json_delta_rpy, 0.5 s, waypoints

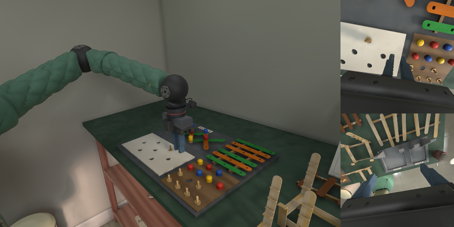R 679 -512 254, 0 0 -100, 0 -100 0, 110. L 657 86 68, 1 1 -100, 0 -100 -1, 16. Base. Camera 309 -445 422, 49 80 -34, 83 -55 -9

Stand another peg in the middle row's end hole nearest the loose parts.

{"right": {"position": {"x": -0.4, "y": 0.5, "z": 0.4}}, "left": {"position": {"x": -27.4, "y": -115.2, "z": -5.5}, "rotation": {"roll": -0.3, "pitch": 0.2, "yaw": 0.0}}}
